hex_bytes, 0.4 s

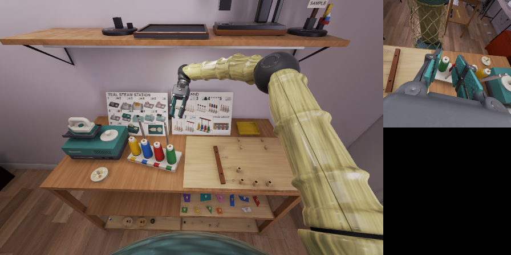R -78 442 615, -20 61 -77, -97 0 25, 34. Base. Camera 744, 0 66 75, 100 0 0

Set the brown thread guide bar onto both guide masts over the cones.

864669804AEE6FE576AC2800800800
